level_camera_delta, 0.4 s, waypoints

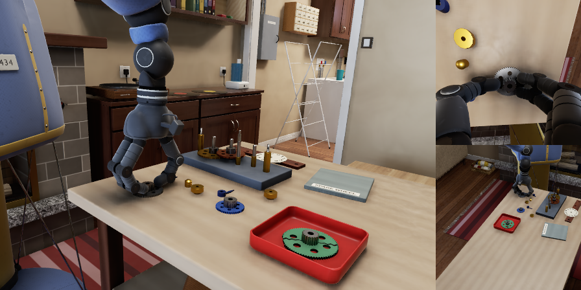R -133 270 643, -4 100 -5, -69 -6 -72, 28, tips 0 -26 159, 15 25 160, -15 25 161. Camera 278, 1 26 97, 100 -4 0

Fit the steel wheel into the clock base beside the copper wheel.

R500500500500501500489t500505500i500493500m500492500
